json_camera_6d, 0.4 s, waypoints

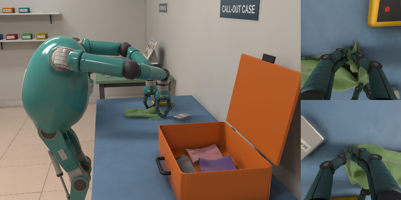R 74 83 1917, 1 96 27, -99 5 -13, 0, tips 0 -9 147, 12 9 148, -12 7 148. L 4 49 2041, 2 96 27, 99 -6 14, 0, tips 0 9 147, 12 -8 148, -12 -8 148. Base. Camera 1419, -1 -96 -27
{"right": {"position": [0.074, 0.083, 1.917], "rotation": [0.134, 0.262, -0.956, -0.991, 0.047, -0.126], "gripper": 0.000, "thumb": [0.000, -0.009, 0.147], "index": [0.012, 0.009, 0.148], "middle": [-0.012, 0.007, 0.148]}, "left": {"position": [0.004, 0.049, 2.041], "rotation": [-0.151, -0.261, 0.953, 0.988, -0.056, 0.141], "gripper": 0.000, "thumb": [0.000, 0.009, 0.147], "index": [0.012, -0.008, 0.148], "middle": [-0.012, -0.008, 0.148]}, "base": [0.000, 0.000, 0.000]}

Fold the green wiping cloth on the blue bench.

{"right": {"position": [0.074, 0.087, 1.917], "rotation": [0.134, 0.262, -0.956, -0.991, 0.044, -0.127], "gripper": 0.000, "thumb": [0.000, 0.013, 0.134], "index": [0.012, -0.008, 0.139], "middle": [-0.012, -0.011, 0.138]}, "left": {"position": [0.004, 0.052, 2.042], "rotation": [-0.151, -0.264, 0.953, 0.988, -0.051, 0.143], "gripper": 0.000, "thumb": [0.000, -0.002, 0.141], "index": [0.012, 0.001, 0.143], "middle": [-0.012, 0.002, 0.143]}, "base": [0.000, 0.000, 0.000]}
